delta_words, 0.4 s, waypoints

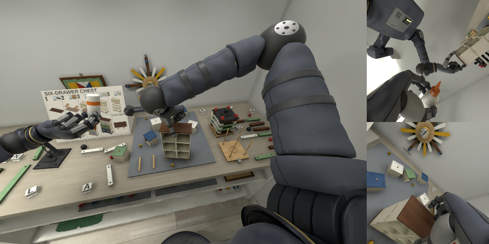R -32 360 377, 26 97 -1, 7 -1 100, 52, tips 15 1 124, 15 92 126, 6 44 74, -10 41 65, -22 39 58. L -311 260 331, 58 -21 78, -78 11 61, 29, tips 15 -24 124, 23 -68 125, 6 -69 125, -10 -43 56, -22 -42 51. Base. Head -26 42. Camera 582, 0 66 75, 100 0 0

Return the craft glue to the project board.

R left 2 up 21 close 1t500500500i500500500m500500500r500499501l501500502 L right 0 close 15t501479494i500511497m499510497r500500500l501500501 B500500500
